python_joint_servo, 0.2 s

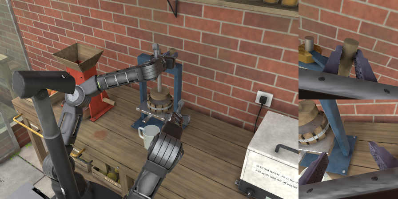R joints -10 12 5 116 108 -7 51, 636 -65 1120, 76 32 -57, 39 -92 0, 87. L joints -3 39 60 70 63 -70 70, 721 32 1417, 97 17 -18, 17 -98 0, 28. Torso joints 581. Camera -348 -608 2038, 65 48 -58, 57 -82 -4
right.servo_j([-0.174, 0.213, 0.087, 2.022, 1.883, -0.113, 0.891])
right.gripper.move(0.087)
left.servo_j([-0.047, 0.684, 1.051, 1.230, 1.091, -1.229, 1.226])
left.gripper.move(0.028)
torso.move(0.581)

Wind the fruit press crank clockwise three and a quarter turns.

right.servo_j([-0.173, 0.213, 0.090, 2.020, 1.888, -0.116, 0.887])
left.servo_j([0.099, 0.502, 1.095, 1.379, 1.319, -1.187, 1.186])
left.gripper.move(0.000)
